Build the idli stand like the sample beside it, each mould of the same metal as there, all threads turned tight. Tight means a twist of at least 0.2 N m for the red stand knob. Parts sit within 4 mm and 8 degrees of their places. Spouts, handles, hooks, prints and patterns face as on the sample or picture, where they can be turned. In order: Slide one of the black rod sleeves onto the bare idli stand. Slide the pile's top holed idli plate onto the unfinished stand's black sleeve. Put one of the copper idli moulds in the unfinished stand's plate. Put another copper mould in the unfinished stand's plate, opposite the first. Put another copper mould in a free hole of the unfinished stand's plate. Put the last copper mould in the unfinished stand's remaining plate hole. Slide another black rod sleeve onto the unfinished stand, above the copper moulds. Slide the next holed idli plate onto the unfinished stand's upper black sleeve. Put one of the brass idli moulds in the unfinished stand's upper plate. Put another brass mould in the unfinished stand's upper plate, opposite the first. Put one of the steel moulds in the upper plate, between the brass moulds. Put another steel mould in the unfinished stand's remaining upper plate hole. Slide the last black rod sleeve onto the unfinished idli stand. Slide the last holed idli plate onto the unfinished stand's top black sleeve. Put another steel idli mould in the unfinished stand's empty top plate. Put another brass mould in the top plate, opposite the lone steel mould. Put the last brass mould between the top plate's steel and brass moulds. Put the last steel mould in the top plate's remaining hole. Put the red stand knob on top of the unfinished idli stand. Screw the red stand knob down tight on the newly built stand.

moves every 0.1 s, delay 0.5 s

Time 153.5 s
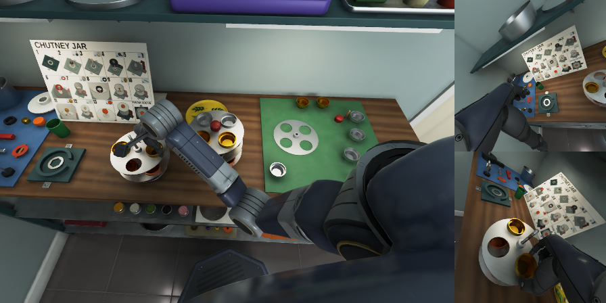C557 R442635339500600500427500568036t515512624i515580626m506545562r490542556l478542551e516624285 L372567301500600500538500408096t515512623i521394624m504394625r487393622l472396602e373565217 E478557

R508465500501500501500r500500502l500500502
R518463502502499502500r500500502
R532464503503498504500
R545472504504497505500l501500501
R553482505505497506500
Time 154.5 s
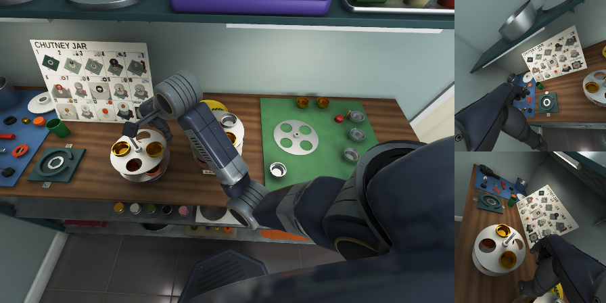C557 R454614341494600505425492566042t515507624i515586626m506543574r490541566l478539559e516623289 L372567301500600500538500408096t515512623i521394624m504394625r487393622l472396602e373565217 E478557

R556498504502498502500e511503498
R556500503501499502500
R556504502
R555509501500500501500
R553514498
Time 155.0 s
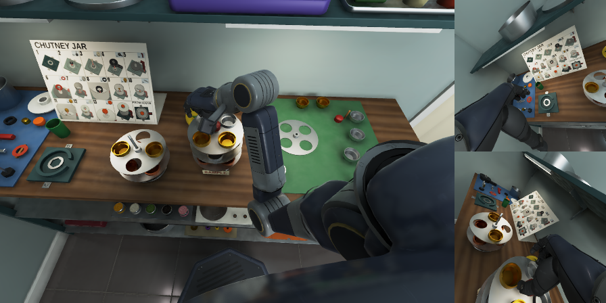C557 R484610344484598512423480561042t515507624i515586626m506543574r490541566l479539560e529628286 L372567301500600500538500408096t515512623i521394624m504394625r487393622l472396602e373565217 E478557

R549522494500502499500
R543531490499503498500
R536537485497502497500
R530540482496501494500
R526540481494499492500
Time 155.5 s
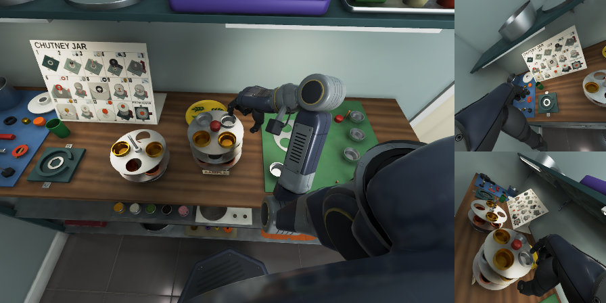C557 R513611346481597514423476559042t515507624i515586626m506543574r490541566l479539560e535630284 L372567301500600500538500408096t515512623i521394624m504394625r487393622l472396602e373565217 E478557

R522538480492497490500
R517533483493496491500
R512529488495496493500
R507523492497498496500
R503517496498499498500
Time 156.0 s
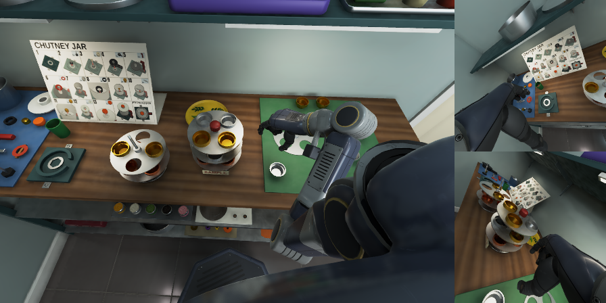C557 R535628340486598512424481562042t515507624i515586626m506543574r490541566l479539560e541633270 L372567301500600500538500408096t515512623i521394624m504394625r487393622l472396602e372565218 E478557

R502512498
R501508499
R501504500
R501501500
hold
